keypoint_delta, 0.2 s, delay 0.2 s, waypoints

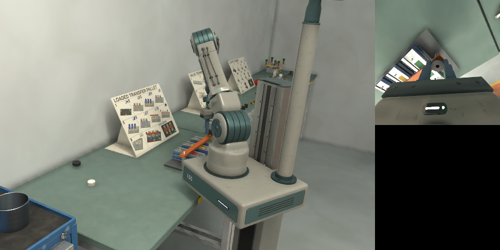R 156 595 1634, 1 100 -1, 89 0 45, 31. Base. Camera 691, 2 33 94, 100 -7 0

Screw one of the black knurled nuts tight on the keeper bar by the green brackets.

R498501500526500523476500476 B500500500
